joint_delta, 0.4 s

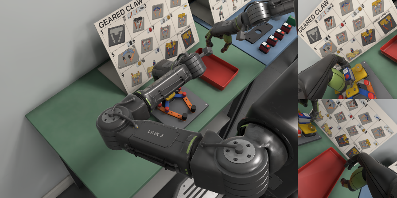R joints 99 76 -123 125 47 -42 53, 418 -284 77, -1 0 -100, 96 27 -1, 35, tips 15 22 124, 24 72 125, 6 72 125, -10 40 66, -21 39 59. L joints 68 17 -90 111 29 -92 91, 442 -18 72, 3 -1 -100, -100 1 -3, 34, tips 14 -22 124, 23 -71 125, 6 -71 125, -10 -43 56, -22 -42 50. Torso joints 381. Base. Camera 16 492 915, 40 -40 -82, -70 -71 0

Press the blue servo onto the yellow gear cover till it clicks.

R500499500498502501499499t500500500i500500500m499500500r500500500l499500500 L494501495495494507500485t503472491i498515496m499514495r500501501l500500500 B500500500
